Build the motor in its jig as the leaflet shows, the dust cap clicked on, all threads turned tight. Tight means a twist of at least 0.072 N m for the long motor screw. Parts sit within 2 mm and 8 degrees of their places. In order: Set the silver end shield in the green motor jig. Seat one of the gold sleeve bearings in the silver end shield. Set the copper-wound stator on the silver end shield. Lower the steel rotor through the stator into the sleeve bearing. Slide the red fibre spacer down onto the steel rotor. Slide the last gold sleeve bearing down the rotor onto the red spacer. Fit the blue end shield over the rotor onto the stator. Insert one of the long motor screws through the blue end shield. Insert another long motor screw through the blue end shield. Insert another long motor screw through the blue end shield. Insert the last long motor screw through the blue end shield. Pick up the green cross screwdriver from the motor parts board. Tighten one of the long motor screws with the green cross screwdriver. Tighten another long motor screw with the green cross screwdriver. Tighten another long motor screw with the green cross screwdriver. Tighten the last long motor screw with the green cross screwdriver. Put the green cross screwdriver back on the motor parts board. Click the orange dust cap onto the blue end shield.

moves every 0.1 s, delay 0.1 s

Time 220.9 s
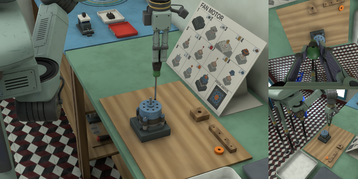C533 R518645522500600500517500401031e440613556

R499500501500442500500e497498499
R499500501500441500500e496496498
R498500500500442500500e498499500
R498500500500447500500e501505503
R499504500500465500500e502507504
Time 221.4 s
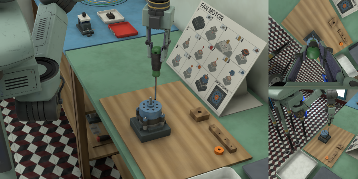C533 R518645522500600500598500479031e439613556

R500507500500492501500e503508504
R501505500500523501500e508513507
R501502500500547500500e512518509
R501502500499557500500
R501502499499560500500e511515506
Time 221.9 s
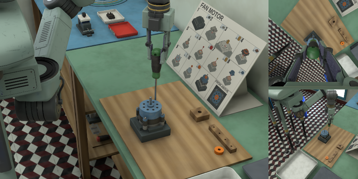C533 R518646522500600500589500454031e442619559

R502502499499560501500e504504501
R501502499500559501500e500500500
R500502499500561500500e499499500
R500502499499561500500e501502501
R500502499500560501500e502503501
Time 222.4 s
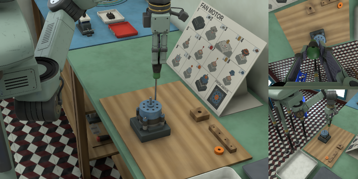C533 R518646522501600500499500400031e445622561

R500502498500560501500e500499499
R499502499500560501500e499500500
R498502499500561500500e500502501
R498502500500560501500e499501501
R499502500500560501500e499500500
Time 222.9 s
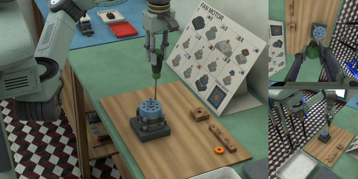C533 R518647521501600500410501457031e445623561

R499502500500560501500e499500500
R498502500500560501500e498500500
R498502501500561500500e497499500
R498502501500561500500e500503502
R499502501500560501500e501503502
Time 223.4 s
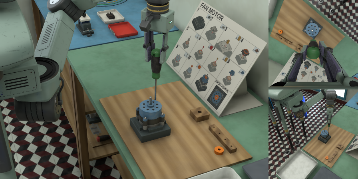C533 R517647521501600500422501562031e445622561

R499502501500560501500e499500500
R499502502500560500500e504509503
R500502502500556500500e504508503
R501502501500537501500e500500500
hold
